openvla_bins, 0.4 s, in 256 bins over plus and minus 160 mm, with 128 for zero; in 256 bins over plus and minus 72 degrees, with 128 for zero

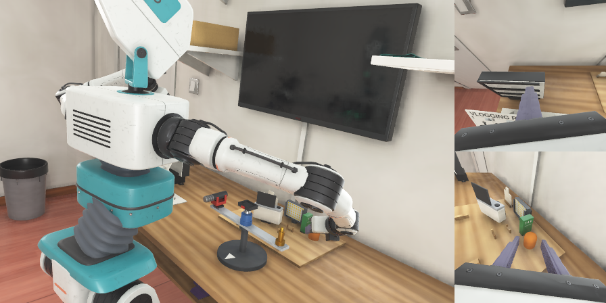R 315 277 1186, -7 33 94, 100 8 4, 58. L -256 -153 1506, 32 61 73, 79 26 -56, 0. Base. Camera 600, 9 -96 -26

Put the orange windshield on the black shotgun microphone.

126 136 149 128 128 128 116 128 128 128 128 128 128 0 128 128 128
